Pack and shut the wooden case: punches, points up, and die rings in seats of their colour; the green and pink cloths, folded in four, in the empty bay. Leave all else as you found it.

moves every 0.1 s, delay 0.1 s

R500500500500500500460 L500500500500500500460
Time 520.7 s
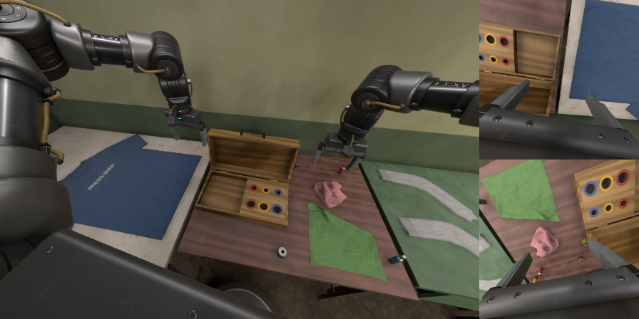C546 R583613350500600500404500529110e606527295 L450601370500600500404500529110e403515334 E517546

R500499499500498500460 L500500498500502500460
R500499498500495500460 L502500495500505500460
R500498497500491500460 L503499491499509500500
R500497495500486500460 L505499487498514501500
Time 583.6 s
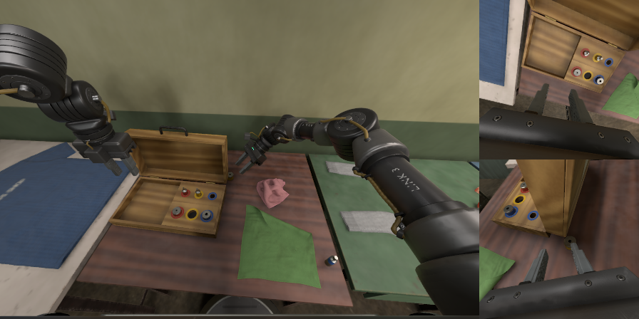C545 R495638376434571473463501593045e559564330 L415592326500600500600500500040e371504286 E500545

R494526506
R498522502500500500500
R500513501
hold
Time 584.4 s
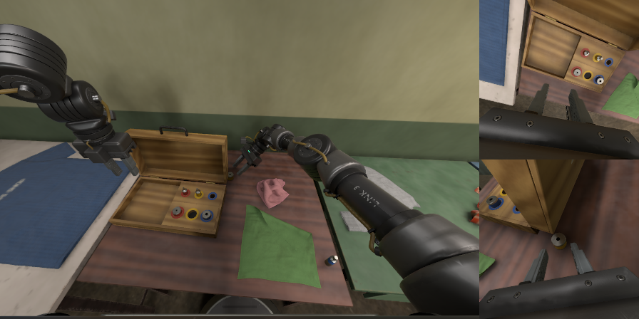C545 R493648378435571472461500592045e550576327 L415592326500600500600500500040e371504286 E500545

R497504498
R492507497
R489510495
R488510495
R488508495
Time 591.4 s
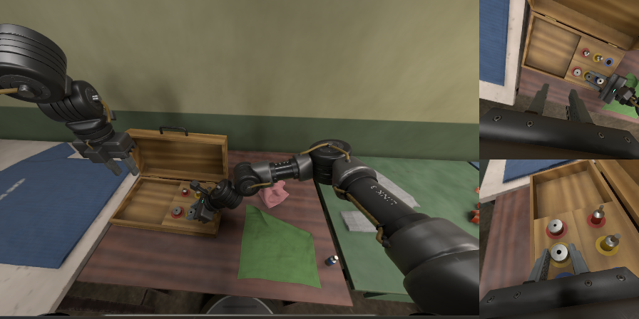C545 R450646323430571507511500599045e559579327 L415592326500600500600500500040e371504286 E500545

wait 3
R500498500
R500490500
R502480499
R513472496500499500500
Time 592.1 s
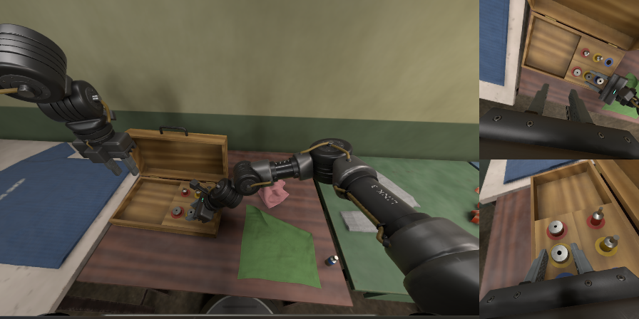C545 R450643323430571507511500599045e559577327 L415592326500600500600500500040e371504286 E500545

R527470492500498499495
R542479488500496499500
R553491484500495499500
R559499482500495499500e556493494
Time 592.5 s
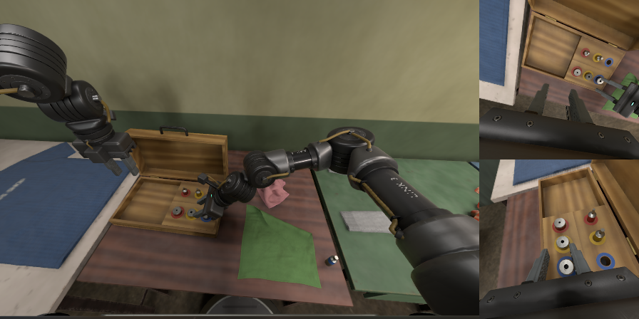C545 R465634319430572505506500600040e574570328 L415592326500600500600500500040e371504286 E500545

R560500482500495499500
R559501482500495499500
R559501481499495499500
R559501481499495498500
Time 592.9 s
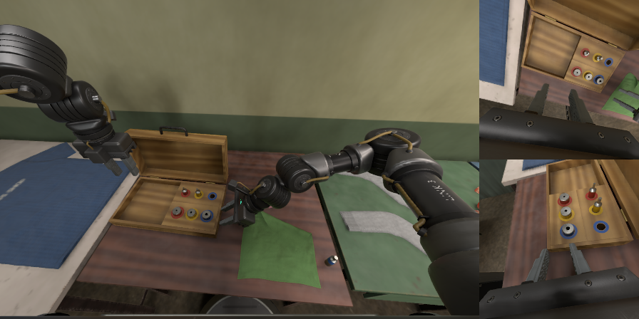C545 R489634312431572500500500600040e596569323 L415592326500600500600500500040e371504286 E500545

R560500482500494498500e557492474
R559500483500494499500e556492469
R559501482500495499500e557491464
R559501482499495499500
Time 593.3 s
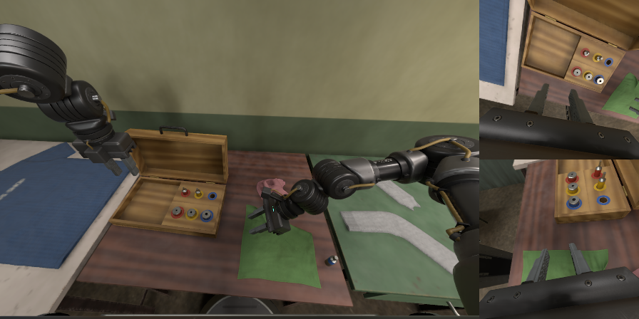C545 R512634305432574496493500600040e619565311 L415592326500600500600500500040e371504286 E500545

R559500482500495498500
R559500482500494498500
R559501482500495498500
R559501482499495499500
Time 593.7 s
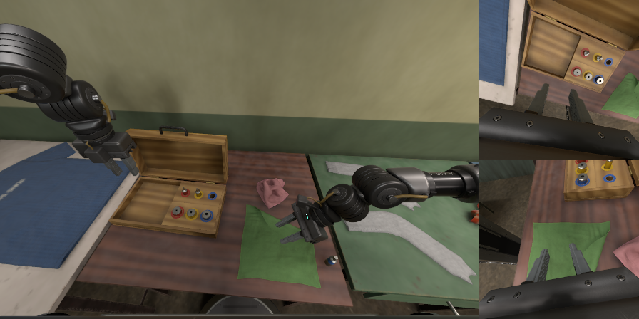C545 R536634298434575491486500599040e639562291 L415592326500600500600500500040e371504286 E500545

R559501482500495499500e535489443
R559501483500495499500e530488443
R559500483500495498500
R557500484500495498500
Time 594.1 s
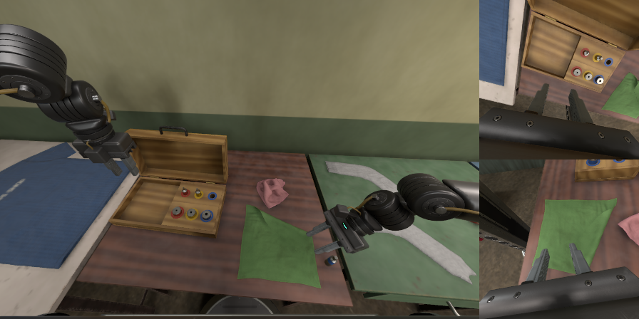C545 R559634291436576487480500598040e652558268 L415591326500600500600500500040e371504286 E500545

R553501485500495498500
R539504489500496499500
R525506493
R511505498
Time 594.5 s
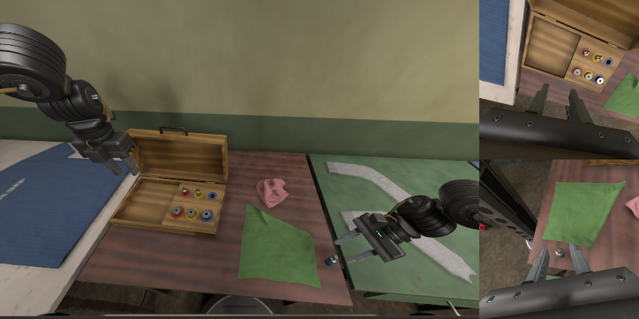C545 R575635286437576484475499597040e656557253 L415591326500600500600500500040e371504286 E500545

R504503500
hold
hold
hold
hold
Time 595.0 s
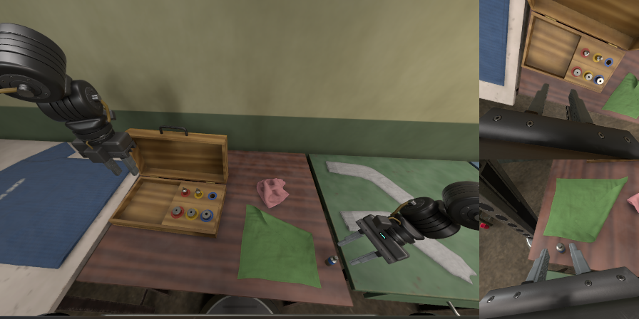C545 R577636286438577484474500597040e656557252 L415591326500600500600500500040e371504286 E500545

hold
R500500501
hold
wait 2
R495504499
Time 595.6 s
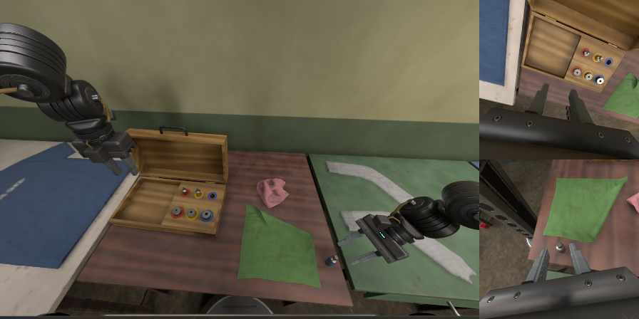C545 R577636286438577484474500597040e656557252 L415591326500600500600500500040e371504286 E500545

R491509497
R488515496
R488518497
R491520498
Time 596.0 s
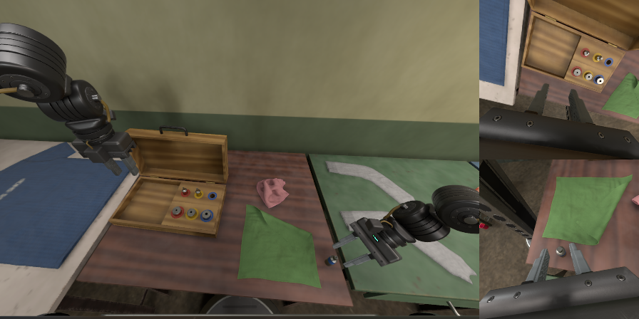C545 R572641285438577484474500597040e655559257 L415591326500600500600500500040e371504286 E500545

R496519499
R499517499
R500514500
R500508500
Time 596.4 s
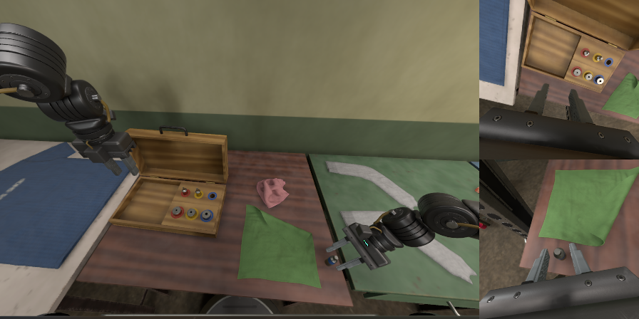C545 R571648284438577484474500597040e654561260 L415591326500600500600500500040e371504286 E500545

R500503500
hold
R500500499500500500476
hold
hold
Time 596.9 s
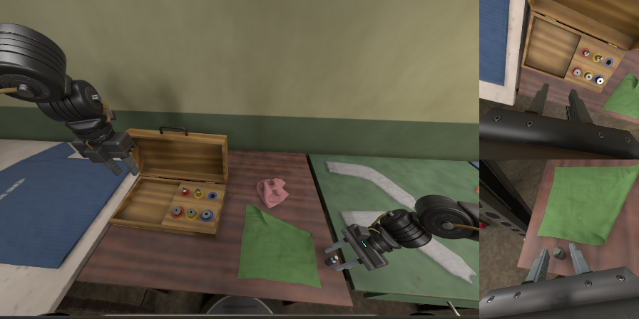C545 R571649284438577484474500597037e654562261 L415591326500600500600500500040e371504286 E500545

hold
hold
hold
R500500500500500500495
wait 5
R498491501
R493484504
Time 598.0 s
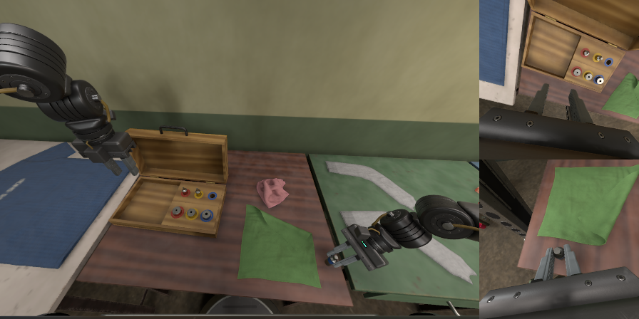C545 R571649284438577484474500597020e654562260 L415591326500600500600500500040e371504286 E500545

R478482513500503500500e495493519
R463487522500505500500e488498537
R453491527500507500500
R449493529500507500500
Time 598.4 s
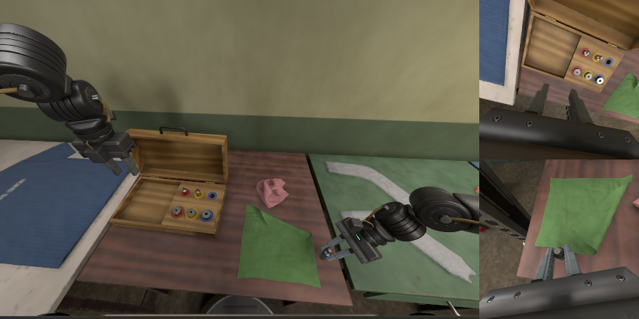C545 R561643291437577486479500598020e650561273 L415591326500600500600500500040e371504286 E500545

R448493530500508500500
R448493529500508500500
R449494529500508501500e465505549
R448494530501508501500e461503548
